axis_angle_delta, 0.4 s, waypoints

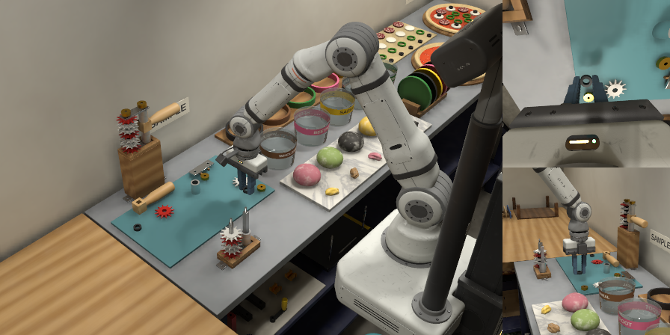R 517 132 59, -1 0 -100, 100 2 -1, 21. Base. Camera -379 1094 1190, 53 -58 -63, -74 -68 0

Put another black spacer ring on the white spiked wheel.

position: -6.7 10.5 8.3; rotation: 0.10 0.95 0.31 0.1; gripper: 1.6
base: 0.0 0.0 0.0
